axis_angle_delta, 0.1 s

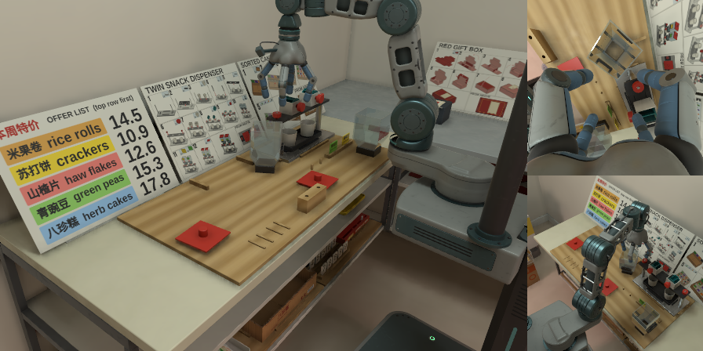R 574 116 239, 0 1 -100, 51 -86 0, 102, tips 0 -61 157, 61 0 158, 0 60 157, -60 0 158. Base. Camera -230 1082 607, 60 -66 -45, -73 -68 2

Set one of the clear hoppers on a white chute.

position: 0.1 0.0 0.0; rotation: -0.43 0.70 -0.57 0.1; gripper: 10.2; thumb: 0.0 0.0 0.1; index: 0.0 0.0 0.0; middle: 0.0 0.1 0.1; ring: 0.0 0.0 -0.1
base: 2.1 0.1 4.6
